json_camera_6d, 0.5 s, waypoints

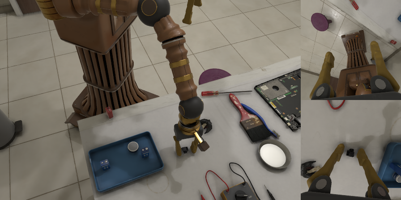R 127 175 834, 3 74 67, -98 15 -12, 37. L 145 -306 807, -1 59 81, -42 73 -54, 100. Camera 792, 1 -59 -81
{"right": {"position": [0.127, 0.175, 0.834], "rotation": [0.193, 0.652, -0.733, -0.981, 0.153, -0.122], "gripper": 0.037}, "left": {"position": [0.145, -0.306, 0.807], "rotation": [0.910, 0.340, -0.239, -0.416, 0.733, -0.538], "gripper": 0.100}}

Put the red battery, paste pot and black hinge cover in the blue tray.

{"right": {"position": [0.128, 0.175, 0.832], "rotation": [0.194, 0.652, -0.733, -0.980, 0.153, -0.124], "gripper": 0.012}, "left": {"position": [0.145, -0.306, 0.807], "rotation": [0.910, 0.339, -0.240, -0.415, 0.733, -0.538], "gripper": 0.100}}
